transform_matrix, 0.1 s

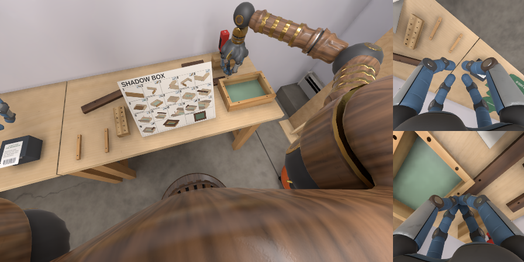R 685 -370 121, 0 0 -100, 100 -1 0, 2, tips 0 -9 179, 11 1 179, 0 12 180, -11 1 179. L 474 519 339, 0 0 -100, -99 15 0, 28, tips 0 23 179, 23 0 178, 0 -24 179, -24 0 179. Base. Camera 94 -15 743, 41 -11 -91, -26 -97 0
right matrix: 0.007 1.000 -0.001 0.685 1.000 -0.007 -0.002 -0.370 -0.002 -0.001 -1.000 0.121; gripper: 0.002; thumb: 0.000 -0.009 0.179; index: 0.011 0.001 0.179; middle: 0.000 0.012 0.180; ring: -0.011 0.001 0.179
left matrix: -0.151 -0.989 -0.002 0.474 -0.989 0.151 0.002 0.519 -0.002 0.002 -1.000 0.339; gripper: 0.028; thumb: 0.000 0.023 0.179; index: 0.023 0.000 0.178; middle: 0.000 -0.024 0.179; ring: -0.024 0.000 0.179
base: 0.000 0.000 0.000

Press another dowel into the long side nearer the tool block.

right matrix: 0.007 1.000 -0.001 0.684 1.000 -0.007 -0.002 -0.370 -0.002 -0.001 -1.000 0.109; gripper: 0.000; thumb: 0.001 0.002 0.172; index: 0.002 0.001 0.174; middle: 0.000 -0.005 0.170; ring: 0.002 0.001 0.172
left matrix: -0.151 -0.989 -0.002 0.474 -0.989 0.151 0.001 0.520 -0.001 0.002 -1.000 0.339; gripper: 0.027; thumb: 0.000 0.024 0.179; index: 0.024 0.000 0.179
base: 0.000 0.000 0.001
